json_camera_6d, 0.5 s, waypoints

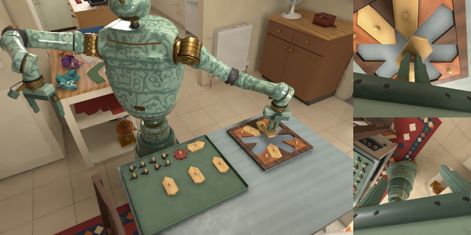R -511 -24 936, 4 77 63, -96 -13 23, 110. L 470 53 1153, 4 77 63, 98 8 -16, 11. Base. Camera 1670, -5 -77 -63
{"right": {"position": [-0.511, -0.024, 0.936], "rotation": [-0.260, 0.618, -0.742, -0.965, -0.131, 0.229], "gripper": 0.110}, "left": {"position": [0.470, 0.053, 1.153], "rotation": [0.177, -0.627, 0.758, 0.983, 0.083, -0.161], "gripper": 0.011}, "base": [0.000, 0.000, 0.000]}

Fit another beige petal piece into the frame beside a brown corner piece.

{"right": {"position": [-0.511, -0.024, 0.936], "rotation": [-0.260, 0.619, -0.741, -0.965, -0.131, 0.229], "gripper": 0.110}, "left": {"position": [0.516, 0.028, 1.200], "rotation": [0.342, -0.612, 0.713, 0.939, 0.188, -0.289], "gripper": 0.000}, "base": [0.000, 0.000, 0.000]}
